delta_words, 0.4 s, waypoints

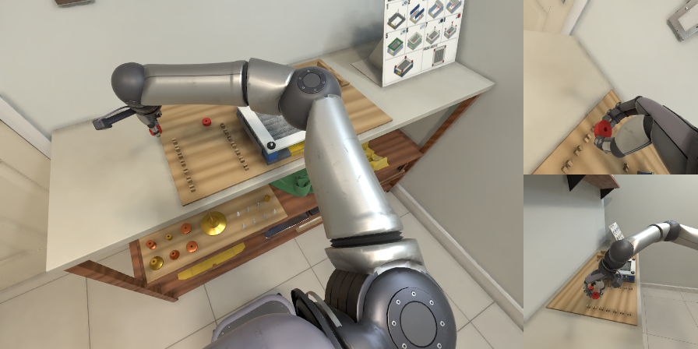R -273 407 421, 0 100 0, -49 0 87, 22, tips 12 21 104, 20 56 105, 5 55 105, -8 36 47. Base. Head -27 56. Camera 1420, 0 83 56, 100 0 0

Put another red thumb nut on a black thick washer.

R right 86 down 1 near 2 ccw 26 close 15t501514496i499493498m500494498r500500501 B500500500
